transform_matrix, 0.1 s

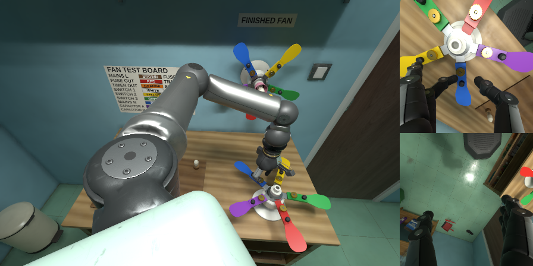R 522 -271 459, 0 0 -100, 0 100 0, 126, tips 0 -75 145, 23 74 147, 0 74 147, -23 74 147. L 503 329 177, 5 -1 -100, -99 -12 -5, 30, tips 0 24 144, 23 -86 142, 0 -24 146, -23 -89 140. Base. Head 64 42. Camera 93 74 789, 32 66 -67, 90 -44 0
right matrix: -1.000 0.000 -0.002 0.522 0.000 1.000 0.001 -0.271 0.002 0.001 -1.000 0.459; gripper: 0.126; thumb: 0.000 -0.075 0.145; index: 0.023 0.074 0.147; middle: 0.000 0.074 0.147; ring: -0.023 0.074 0.147
left matrix: 0.123 -0.991 0.054 0.503 -0.992 -0.124 -0.009 0.329 0.015 -0.052 -0.999 0.177; gripper: 0.030; thumb: 0.000 0.024 0.144; index: 0.023 -0.086 0.142; middle: 0.000 -0.024 0.146; ring: -0.023 -0.089 0.140
base: 0.000 0.000 0.000
head: 1.114 0.739

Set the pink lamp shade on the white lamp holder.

right matrix: -1.000 0.000 -0.002 0.522 0.000 1.000 0.000 -0.269 0.002 0.000 -1.000 0.459
left matrix: 0.067 -0.997 0.048 0.467 -0.997 -0.068 -0.029 0.385 0.032 -0.045 -0.998 0.173; gripper: 0.056; thumb: 0.000 0.040 0.145; index: 0.023 -0.096 0.135; middle: 0.000 -0.038 0.146; ring: -0.023 -0.097 0.134
